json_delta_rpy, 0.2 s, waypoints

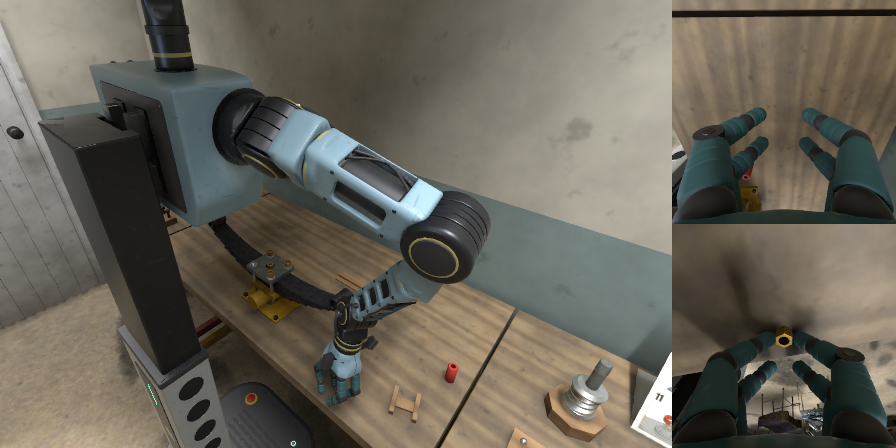R 100 -331 22, -24 5 -97, -23 -97 0, 17, tips 19 -16 131, 19 17 131, -19 17 131, -19 -16 131. L 366 426 158, 0 -1 -100, 100 -1 0, 36, tips 19 26 131, 19 -26 131, -19 -26 131, -19 25 131. Base. Camera -245 -627 740, 64 56 -52, 66 -75 2

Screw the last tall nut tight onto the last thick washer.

{"right": {"position": {"x": -0.1, "y": -0.2, "z": -1.8}, "rotation": {"roll": -0.1, "pitch": -0.1, "yaw": 0.3}, "grip": 0.09, "thumb": {"thumb_x": 0.0, "thumb_y": 4.3, "thumb_z": 0.0}, "index": {"index_x": 0.0, "index_y": -3.9, "index_z": 0.0}, "middle": {"middle_x": 0.0, "middle_y": -3.9, "middle_z": 0.0}, "ring": {"ring_x": 0.0, "ring_y": 4.4, "ring_z": 0.0}}, "left": {"position": {"x": -0.3, "y": 0.1, "z": 0.1}, "thumb": {"thumb_x": 0.0, "thumb_y": -0.1, "thumb_z": 0.0}, "index": {"index_x": 0.0, "index_y": -0.1, "index_z": -0.2}, "middle": {"middle_x": 0.0, "middle_y": -0.2, "middle_z": 0.4}, "ring": {"ring_x": 0.0, "ring_y": -0.4, "ring_z": -0.3}}, "base": {"forward": -0.1, "left": 0.0, "turn_left": 0.0}}
